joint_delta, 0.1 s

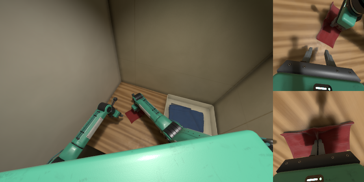R joints 25 0 -30 55 12 -77 -5, 584 -92 15, 0 0 -100, 49 -87 0, 2. L joints 14 16 -36 87 35 -69 -14, 532 72 96, 17 -38 -91, -71 -68 15, 44. Torso joints 921. Base. Head -9 52. Camera 130 -10 905, 61 -9 -79, -15 -99 0

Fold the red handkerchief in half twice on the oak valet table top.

R494507500542501466501502 L500500500501500500500500 B500500500 E501501
